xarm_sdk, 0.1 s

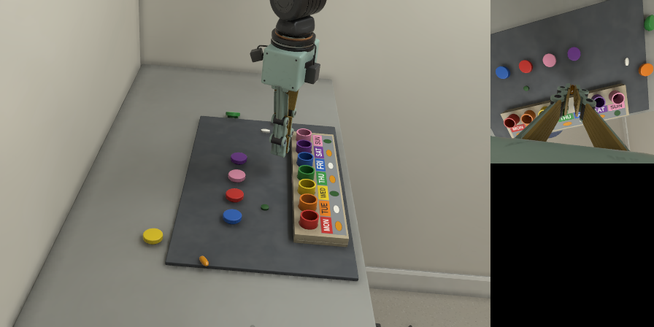R 690 -105 83, 0 0 -100, 20 -98 0, 9. Base. Camera 103 904 766, 47 -70 -54, -80 -59 7
arm.set_servo_cartesian([690.5, -104.9, 83.3, -179.9, -0.2, 11.6])
arm.set_gripper_position(46)
base.move(0.0, 0.0, 0.0)

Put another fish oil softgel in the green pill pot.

arm.set_servo_cartesian([679.7, -103.9, 86.3, -180.0, 0.3, 2.6])
arm.set_gripper_position(39)
base.move(0.0, -0.1, 0.0)
